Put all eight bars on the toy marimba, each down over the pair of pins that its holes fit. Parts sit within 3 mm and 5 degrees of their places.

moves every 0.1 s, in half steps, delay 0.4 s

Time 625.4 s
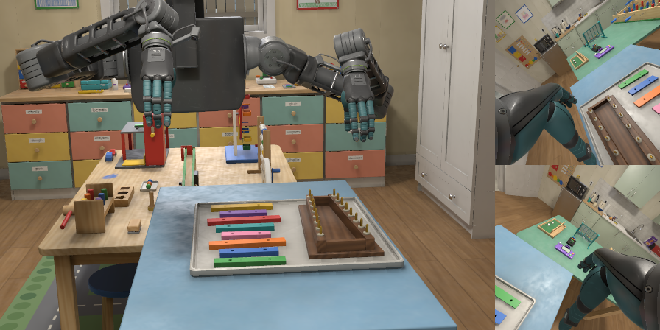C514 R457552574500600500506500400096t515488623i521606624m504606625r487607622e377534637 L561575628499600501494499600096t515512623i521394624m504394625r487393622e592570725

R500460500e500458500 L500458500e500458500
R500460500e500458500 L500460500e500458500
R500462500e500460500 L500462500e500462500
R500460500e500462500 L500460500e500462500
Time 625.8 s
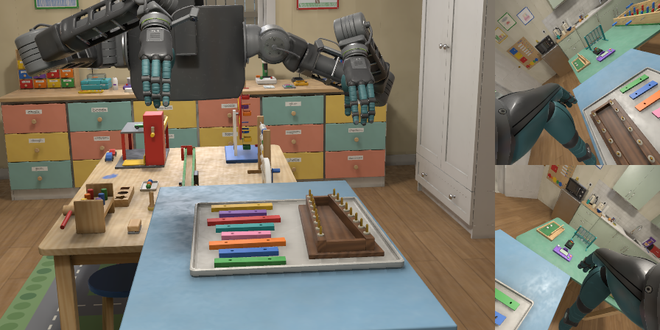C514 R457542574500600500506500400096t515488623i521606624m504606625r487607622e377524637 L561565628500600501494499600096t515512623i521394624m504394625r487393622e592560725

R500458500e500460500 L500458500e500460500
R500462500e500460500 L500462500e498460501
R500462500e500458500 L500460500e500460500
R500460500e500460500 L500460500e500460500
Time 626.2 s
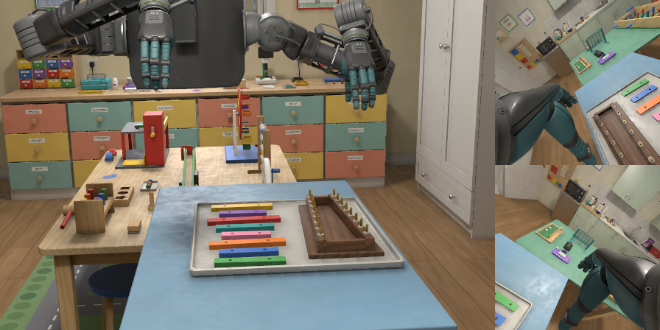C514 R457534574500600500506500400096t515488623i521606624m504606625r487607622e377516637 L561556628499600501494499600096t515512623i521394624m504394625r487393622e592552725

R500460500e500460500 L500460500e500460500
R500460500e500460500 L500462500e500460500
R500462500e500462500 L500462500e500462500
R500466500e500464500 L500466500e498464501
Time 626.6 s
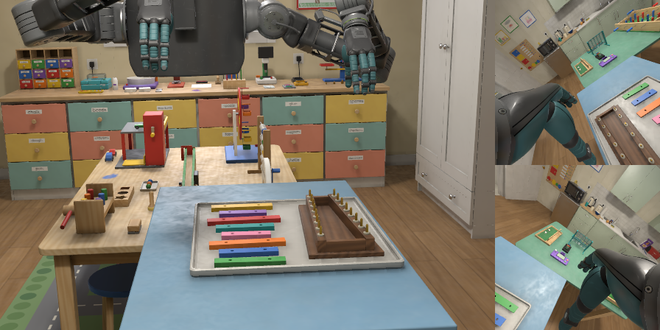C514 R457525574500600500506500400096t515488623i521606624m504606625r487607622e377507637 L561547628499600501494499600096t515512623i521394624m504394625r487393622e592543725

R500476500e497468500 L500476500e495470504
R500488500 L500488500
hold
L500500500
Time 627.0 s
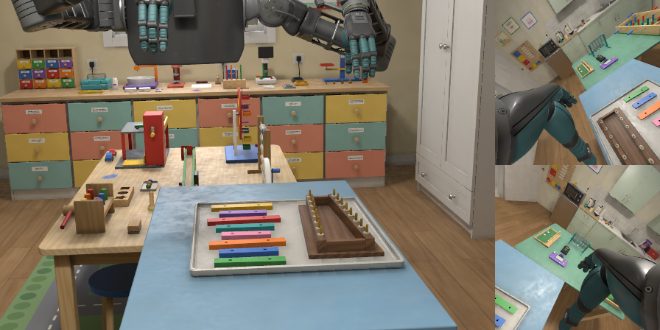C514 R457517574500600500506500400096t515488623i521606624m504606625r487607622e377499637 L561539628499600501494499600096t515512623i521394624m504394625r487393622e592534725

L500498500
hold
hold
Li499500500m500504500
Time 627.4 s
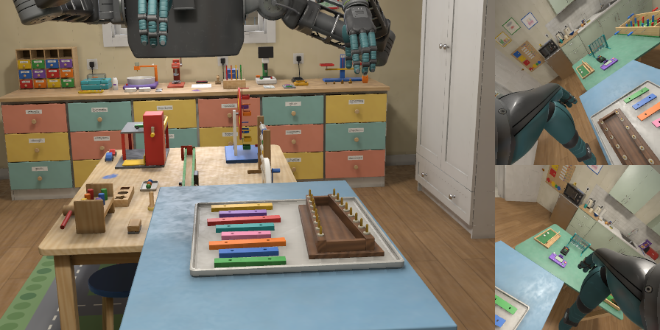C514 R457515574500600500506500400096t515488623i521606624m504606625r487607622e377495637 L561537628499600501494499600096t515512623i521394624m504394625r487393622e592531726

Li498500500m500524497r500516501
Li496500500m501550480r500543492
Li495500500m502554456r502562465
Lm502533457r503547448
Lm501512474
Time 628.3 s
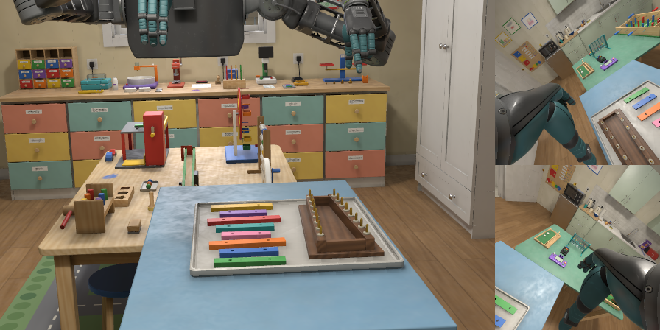C514 R457514574500600500506500400096t515488623i521606624m504606625r487607622e377495637 L561537628499600501494499600072t515512623i516396624m506455581r490460579e592531725

L476530498t500489501i500512501
L461552495t500488500i500511499
L450568493t500489500i500510500
L441576492t500487500i500511500
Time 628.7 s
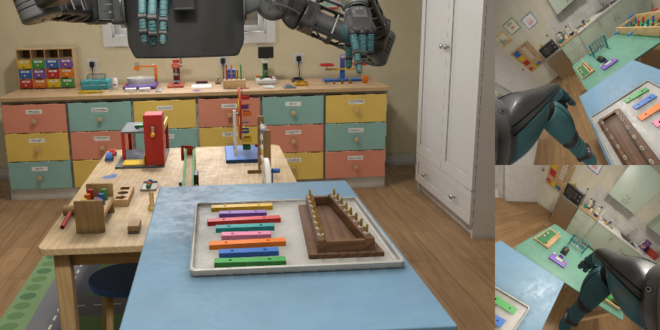C514 R457514574500600500506500400096t515488623i521606624m504606625r487607622e377495637 L561537628499600501494499600068t515511624i515398625m506456575r490460567e592531725

L438580492500502500500t500487500i500512500
L438582492t500489500i500505500
L438582492498502501500t500497500i500505500
L438582492t500498500
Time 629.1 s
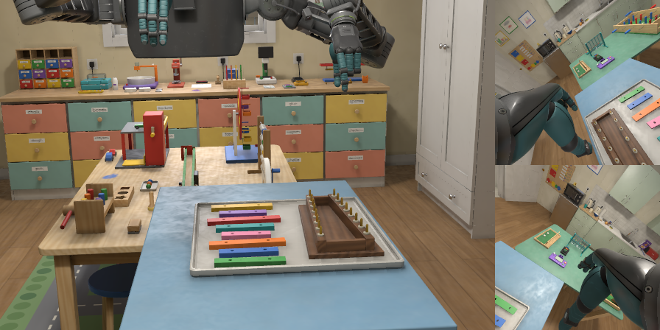C514 R457514574500600500506500400096t515488623i521606624m504606625r487607622e377495637 L552549627500600501494499600044t515494624i515415626m506456574r490460566e591532726

L438582492t500498500
L440582493t500494499i500506499m500500499r500500499
L440582493500502500500t500498500i500501500m500501500
L440584493
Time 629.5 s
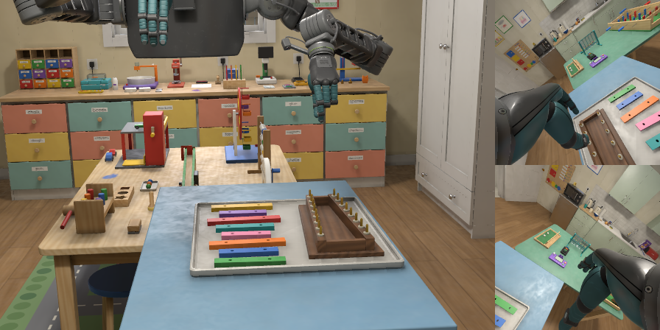C514 R457514574500600500506500400096t515488623i521606624m504606625r487607622e377494637 L538566625500600501496499600029t515484624i515424626m506456574r490460566e589537723

L440584491m500500501
L441584492r500500501
L441584492
L440584493499502498500
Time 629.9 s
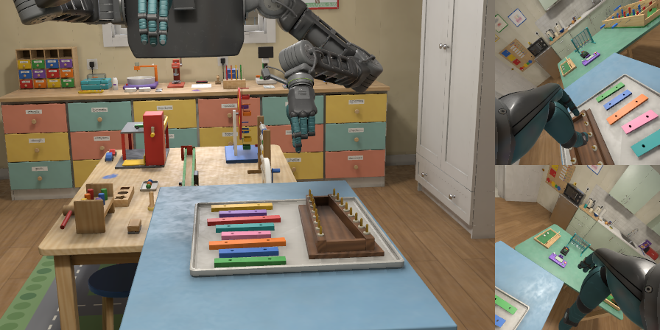C514 R457514574500600500506500400096t515488623i521606624m504606625r487607622e377494637 L525584624500600501496499600023t515480624i516427625m506457574r490460566e581548720

L440584493
L442584494498502501500
L445584494
L455574494
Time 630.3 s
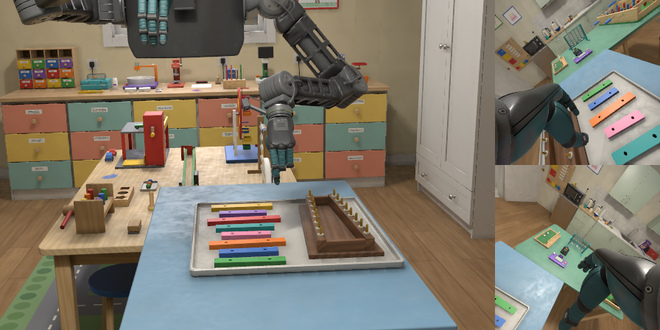C514 R457514574500600500506500400096t515488623i521606624m504606625r487607622e377494637 L512602622500600501497499600025t515481624i516426626m506457575r490460566e570560718

L465560497
L480538497
L492520499
L499508498
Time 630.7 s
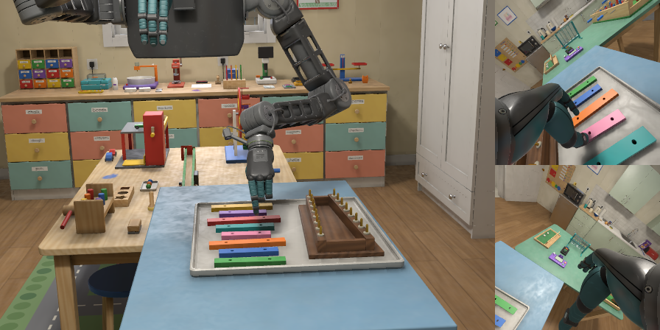C514 R457514574500600500506500400096t515488623i521606624m504606625r487607622e377494637 L500620621500600500498500600025t515481624i516426626m506457575r490460566e558568717

hold
hold
hold
hold
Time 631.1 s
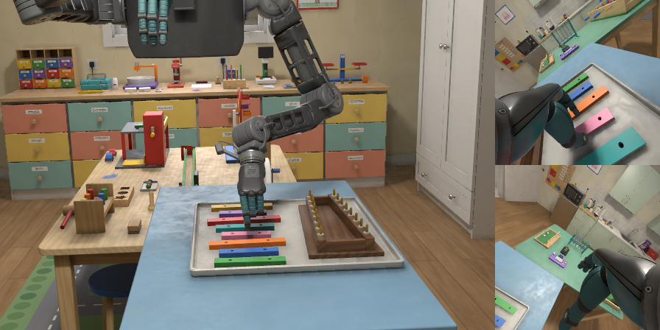C514 R457514574500600500506500400096t515488623i521606624m504606625r487607622e377494637 L496627620500600500498500600025t515481624i516426626m506457575r490460566e553571717

L498500501
L497504502502502499500
L494506502
L496510501
L498512501
L501512502
L500510500
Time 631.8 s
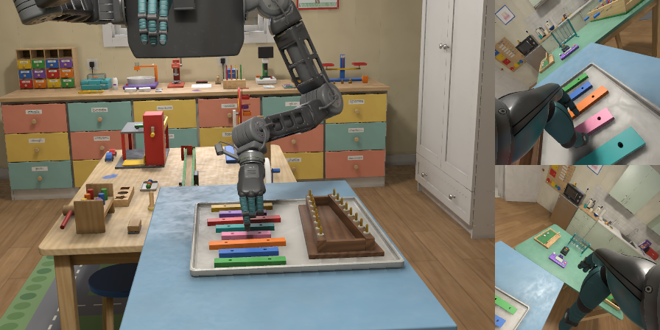C514 R457514574500600500506500400096t515488623i521606624m504606625r487607622e377494637 L496628620500600500499500600025t515481624i516426626m506457575r490460566e552571717

L500510500
L500512500
L500512500
L498512501
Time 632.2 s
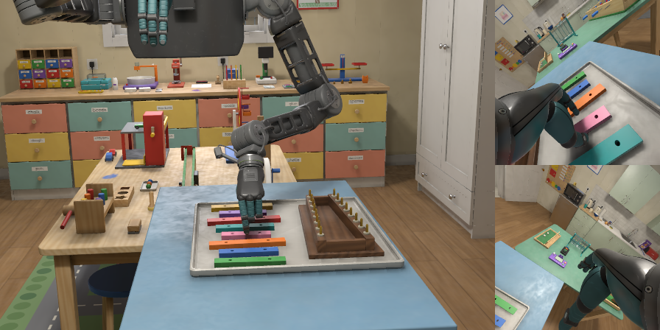C514 R457514574500600500506500400096t515488623i521606624m504606625r487607622e377494637 L495630620500600501499499600025t515481624i516426626m506457575r490460566e552571717

L498510501
L500512500
L502512499
L500500500
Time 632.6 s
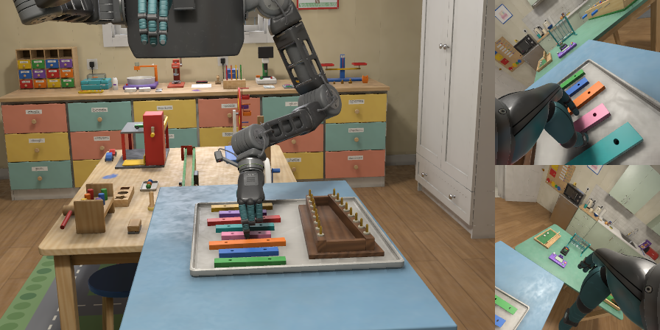C514 R457514574500600500506500400096t515488623i521606624m504606625r487607622e377494637 L495632620500600501499499600025t515481624i516426626m506457575r490460566e551571717

Li499498500
hold
hold
hold
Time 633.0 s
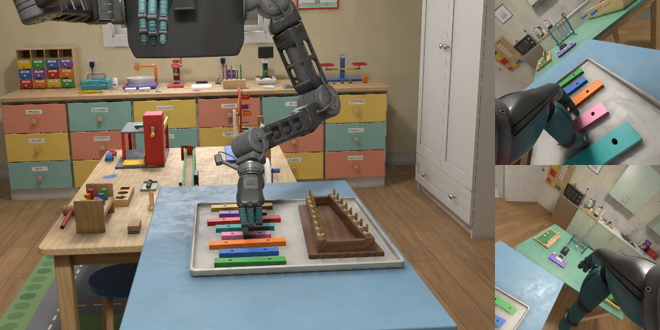C514 R457514574500600500506500400096t515488623i521606624m504606625r487607622e377494637 L495634620500600500499500600025t515482624i516427625m506457575r490460566e550572717

hold
Lt500498500i500501500
Lt500494500i500505500
L500500500497498500500
Lt500495500i500505500
Lt500496500i500505500
Lt500495500i500505500
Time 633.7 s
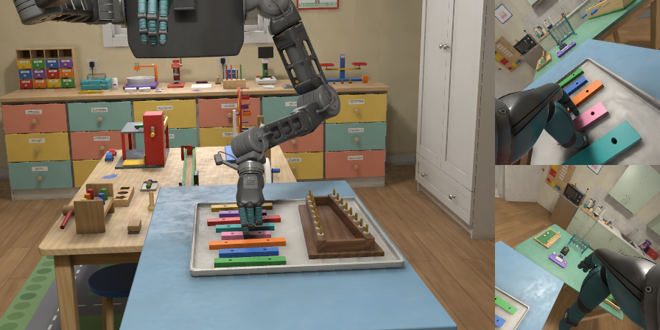C514 R457514574500600500506500400096t515488623i521606624m504606625r487607622e377494637 L495634620500600501499499600025t515481624i515426625m506456575r490460566e550572717

Lt500495500i500505500
L500502500t500495500i500505500
Lt500497500i500501500
Lt501494498i501505498m500500499r500500499
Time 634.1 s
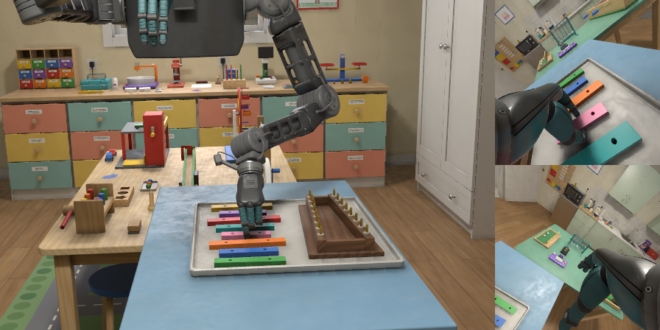C514 R457514574500600500506500400096t515488623i521606624m504606625r487607622e377494637 L495634621500600499498501600016t515475625i515431626m506457575r490460566e550572717

L503500500t501490497i501509497m500500497r500500497
L504486502t501487496i501512496
L508468507m500500497r500500497
L520450520i502511497m500500497r500500497
L536440533m500500497r500500497
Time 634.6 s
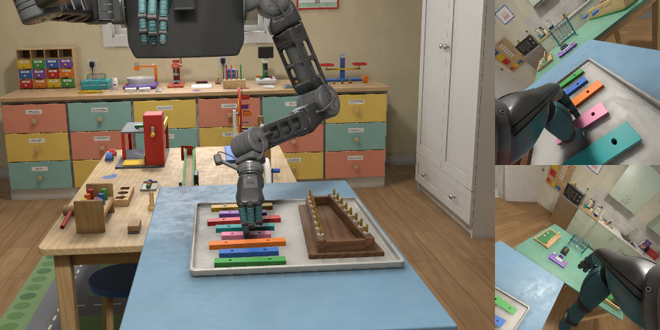C514 R457514574500600500506500400096t515488623i521606624m504606625r487607622e377494637 L495634620500600499498501600012t515473625i515435626m506456574r490460566e550572717

L554440547m500500497r500500497
L565446559500498500500
L574454567m500500497r500499497
L576464570e583426555
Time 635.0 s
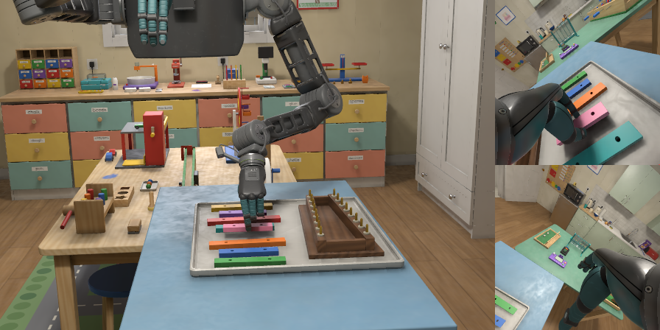C514 R457514574500600500506500400096t515488623i521606624m504606625r487607622e377495637 L497628622500600499498501600011t515472624i515436625m506456571r490459562e554570719

L576472570502498499500m500500497r500499498
L578476569
L577482572m500499497r500499498
L576488570e572368528
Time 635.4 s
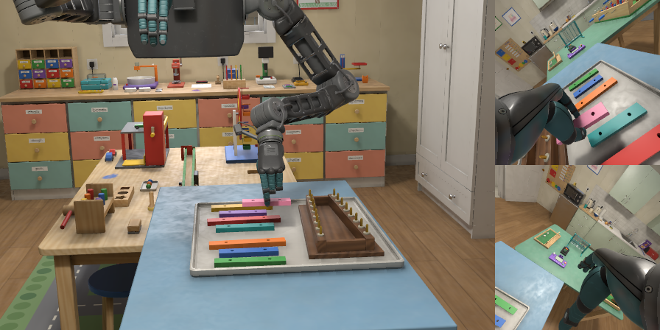C514 R457514574500600500506500400096t515488623i521606624m504606625r487607622e377495637 L511616634500600499497501600011t515471624i516436625m506456567r490459559e568561730

L565494559501498502500e557378509
L554500547e538402504
L544504544e517432522
L541510544e498462547
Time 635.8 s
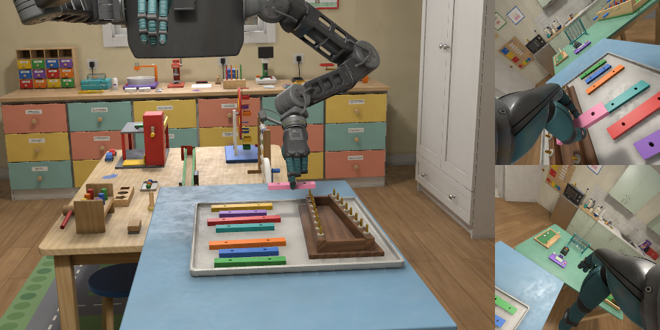C514 R457514574500600500506500400096t515488623i521606624m504606625r487607622e377495637 L528611650501600499496501600011t515471624i516436625m506456564r490458557e585540742

L543520540e480492566
L532522528e479506554
L515516513
L504508502
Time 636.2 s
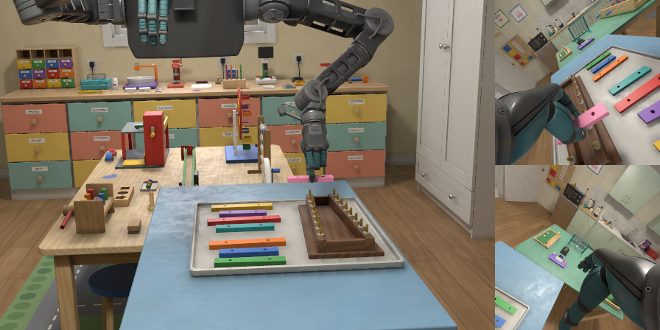C514 R457514574500600500506500400096t515488623i521606624m504606625r487607622e377495637 L540610661500600499495501600011t515471624i516436625m506455563r490457556e594519745

hold
hold
hold
hold
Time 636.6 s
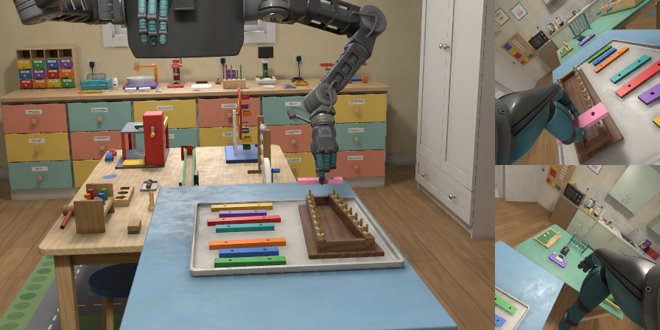C514 R457514574500600500506500400096t515488623i521606624m504606625r487607622e377495637 L547614667500600500495500600011t515471624i516436625m506455563r490457556e590518755

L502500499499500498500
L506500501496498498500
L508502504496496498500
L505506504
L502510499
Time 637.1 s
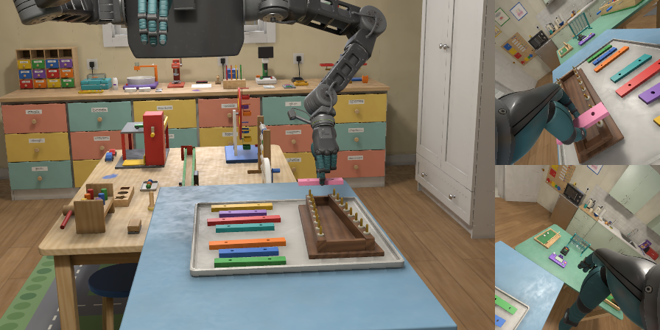C514 R457514574500600500506500400096t515488623i521606624m504606625r487607622e377495637 L547614667500600500495500600011t515471624i516436625m506455563r490457556e590518755

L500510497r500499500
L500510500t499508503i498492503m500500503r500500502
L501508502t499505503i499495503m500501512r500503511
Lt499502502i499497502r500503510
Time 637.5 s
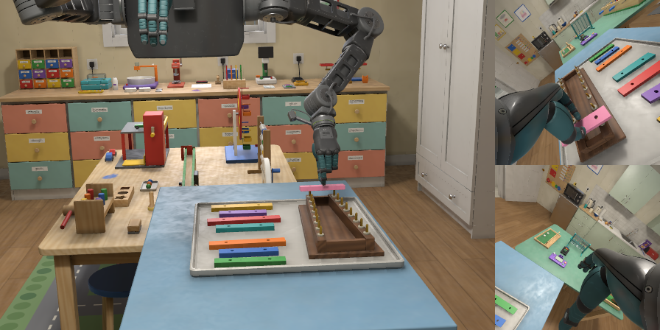C514 R457514574500600500506500400096t515488623i521606624m504606625r487607622e377495637 L548615667501600498493502600001t516465622i517443623m506455563r490457556e589520758

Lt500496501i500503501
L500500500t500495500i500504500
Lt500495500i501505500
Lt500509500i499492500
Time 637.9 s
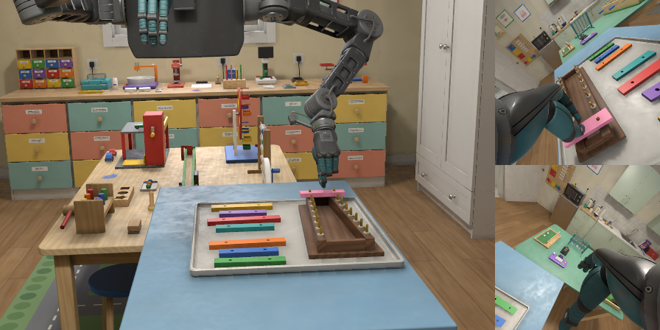C514 R457514574500600500506500400096t515488623i521606624m504606625r487607622e377495637 L548617667501600498493502600003t515466624i516440625m507456567r490458559e588521757

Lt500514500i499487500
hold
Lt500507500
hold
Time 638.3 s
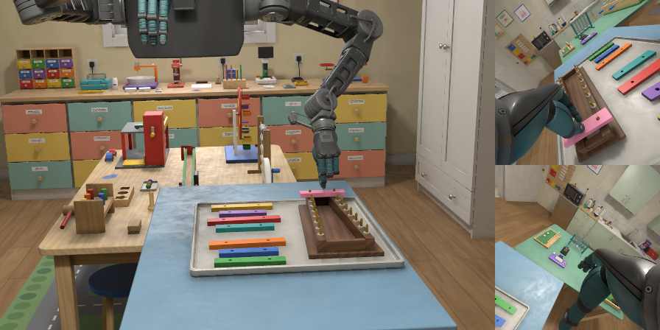C514 R457514574500600500506500400096t515488623i521606624m504606625r487607622e377495637 L548617667501600498493502600000t515461624i516444626m506456574r490460566e588521757

hold
hold
hold
hold
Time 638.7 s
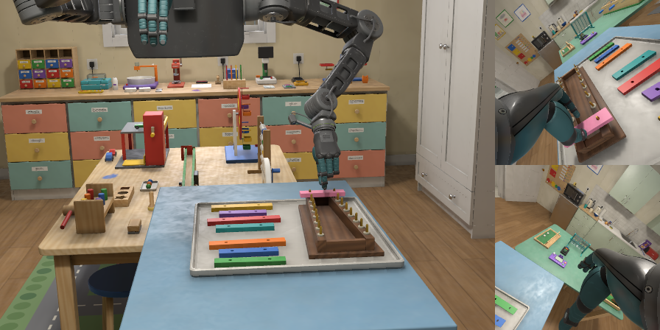C514 R457514574500600500506500400096t515488623i521606624m504606625r487607622e377495637 L548617667501600498493502600016t515475624i515431626m507456575r490460566e588521757

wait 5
L482490499t500502500i500498500
L459484496
L431490492
L411500492500502500500
L400510491501504502500
L396518492
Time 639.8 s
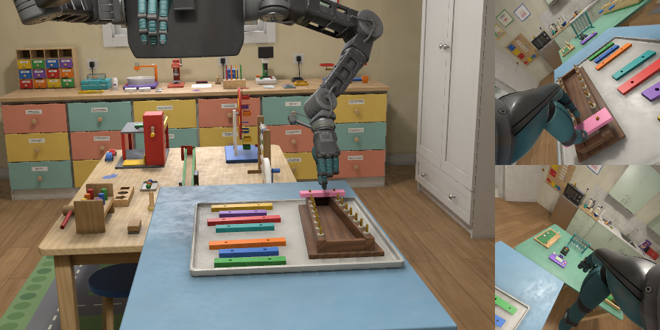C514 R457514574500600500506500400096t515488623i521606624m504606625r487607622e377495637 L547616667501600498493502600017t515476624i515431626m507456575r490460566e588522757

L394522490501502502500
L394526490503504500500e426594489
L397532491e423584486
L404536490501502502500
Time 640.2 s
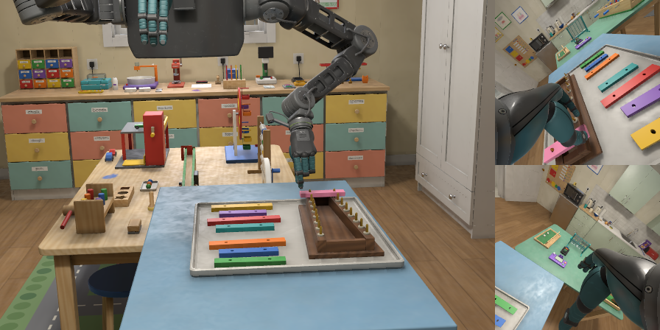C514 R457514574500600500506500400096t515488623i521606624m504606625r487607622e377494637 L529616665501600498494502600020t515477624i515429626m507456575r490460566e583535756

L420538494501502502500
L444536495
L470526497
L489516499
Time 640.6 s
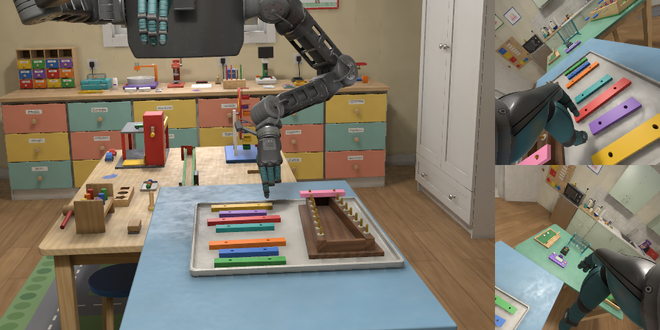C514 R457514574500600500506500400096t515488623i521606624m504606625r487607622e377494637 L504622663501600500497500600020t515477624i515429626m507456575r490460566e562559753

hold
hold
hold
hold
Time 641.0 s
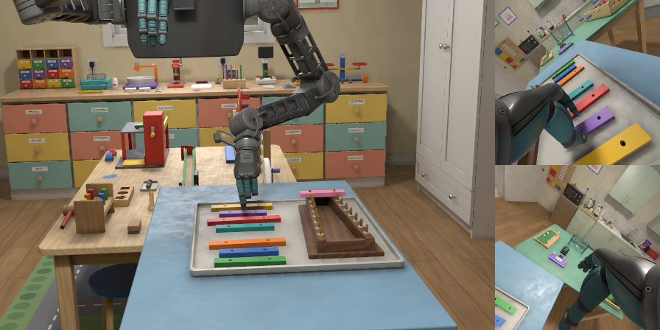C514 R457514574500600500506500400096t515488623i521606624m504606625r487607622e377494637 L493628662501600500498500600020t515477624i515429626m507456575r490460566e555564752

hold
L503502500
L504506499501502502500
L503510500
L503512500
L500512500
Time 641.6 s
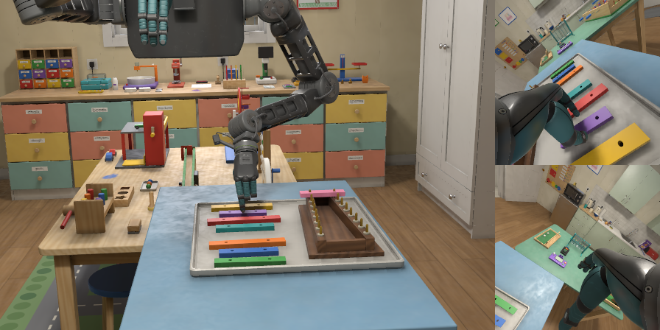C514 R457514574500600500506500400096t515488623i521606624m504606625r487607622e377495637 L493629662500600500498500600020t515477624i515429626m507456575r490460566e554564752

L500510500
L500510500
L500512500
L500508500
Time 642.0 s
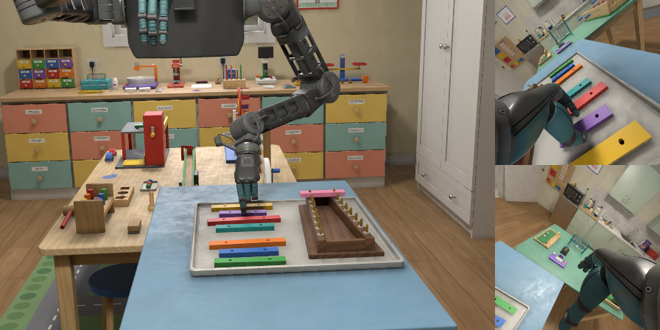C514 R457514574500600500506500400096t515488623i521606624m504606625r487607622e377495637 L494631662500600501498499600020t515477624i515429626m507456575r490460566e555564752

hold
L500502500i500499500
hold
hold
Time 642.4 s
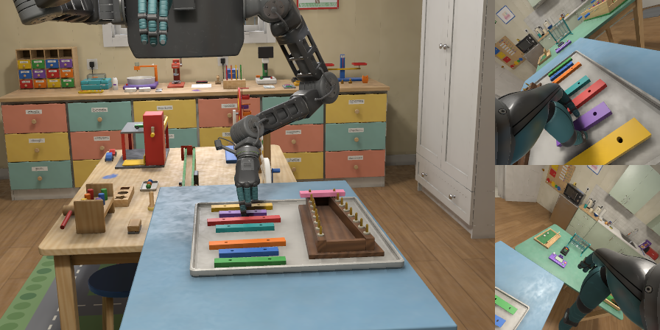C514 R457514574500600500506500400096t515488623i521606624m504606625r487607622e377495637 L494634662500600501499499600020t515477624i515429626m507456575r490460566e554565752

Lt500494500i500505500
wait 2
L500502503500500500500t500495500i500507500
Lt500495500
Lt500500499i500508500
Lt501497499i501507498m500500499
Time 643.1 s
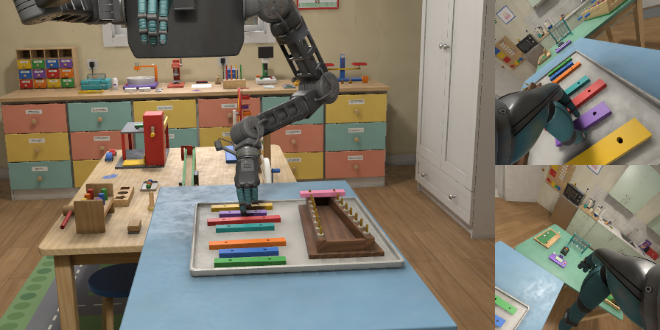C514 R457514574500600500506500400096t515488623i521606624m504606625r487607622e377495637 L493634662500600500498500600015t515474625i515431626m507456575r490460566e554565752

Lt501492498i502511497m500500497r500500498
Lt501487497i502513496r500500497
Li502512496m500500497
Lt501487497i502514496m500500497r500500497
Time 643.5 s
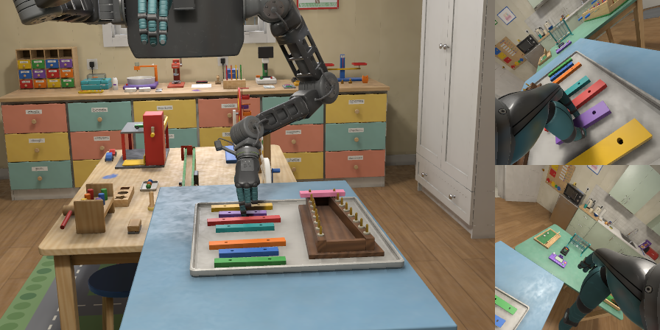C514 R457514574500600500506500400096t515488623i521606624m504606625r487607622e377495637 L493634662499600500498500600012t515471625i515433627m507456575r490460566e554565752

Lm500500497r500500497
Lm500500497
Lm500500497r500500497
L501494502
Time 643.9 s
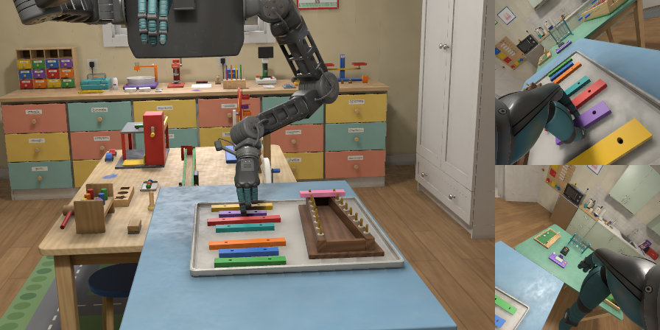C514 R457514574500600500506500400096t515488623i521606624m504606625r487607622e377495637 L493634662500600500498500600010t515471624i515435626m507456572r490460563e554565752

L504478502m500500497r500499497
L516458498
L536444495500498500500m500500497e540476497
L560438492m500499498r500499499e559462495
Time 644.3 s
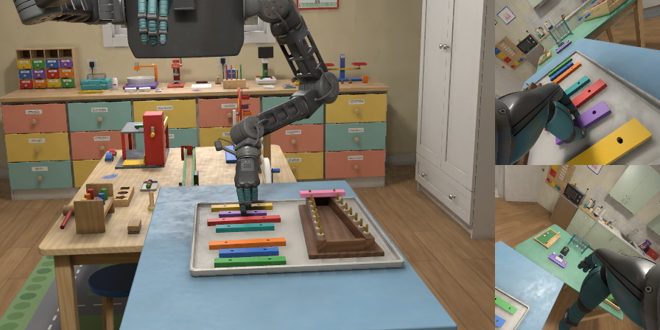C514 R457514574500600500506500400096t515488623i521606624m504606625r487607622e377495637 L494634662500600500498500600010t515470624i515434626m507456568r490460560e554565752

L578442490500498500500e570448497
L590452492500498500500e575436496
L596462490500498500500m500500499r500499499e576426494
L600470489500496500500e574418491
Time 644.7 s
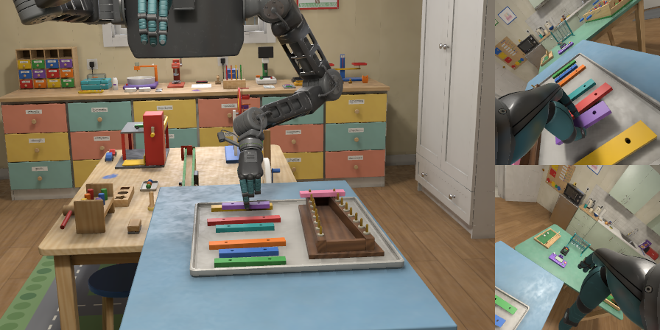C514 R457514574500600500506500400096t515488623i521606624m504606625r487607622e377495637 L497626662499600500498500600010t515471625i515435626m507456565r490459557e559562752

L601476488
L600486489
L603494489499498498500
L591506491
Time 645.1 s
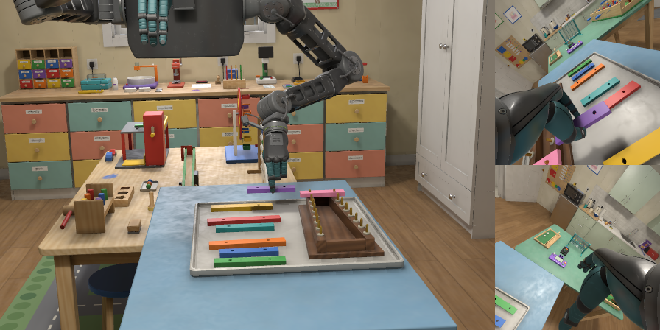C514 R457514574500600500506500400096t515488623i521606624m504606625r487607622e377495637 L516616660499600500496500600011t515471625i515435626m507455563r490458556e575548752

L570516492500498500500
L545520493
L522516499
L507510500
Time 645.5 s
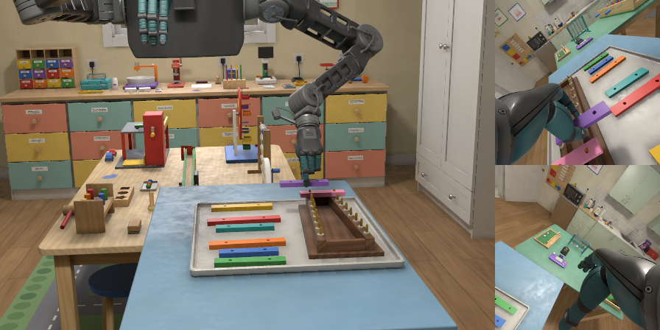C514 R457514574500600500506500400096t515488623i521606624m504606625r487607622e377494637 L538612658499600500494500600011t515471625i515435626m507455562r490457556e588530750

Le502500496
hold
hold
hold
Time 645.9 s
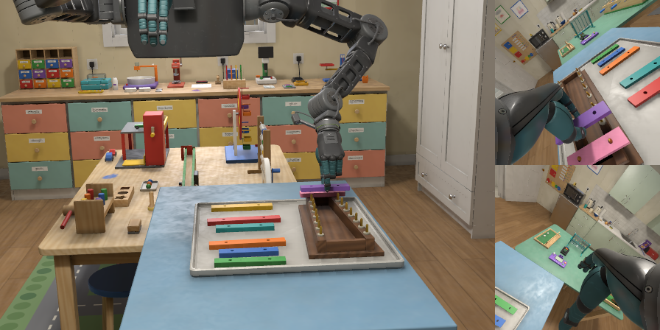C514 R457514574500600500506500400096t515488623i521606624m504606625r487607622e377494637 L549616656499600500493500600011t515471625i515435626m507455562r490457556e590525749

hold
hold
L500502503
L498506504499500498500
L498510504
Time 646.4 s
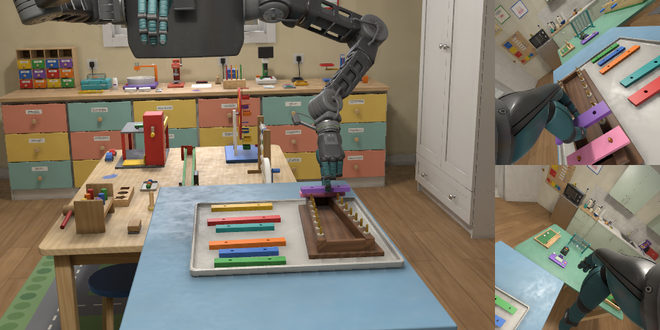C514 R457514574500600500506500400096t515488623i521606624m504606625r487607622e377495637 L549616656500600500493500600011t515471625i515435626m507455562r490457556e590525749

L498510501
L500510500
L502510499
L500512500
L500510500
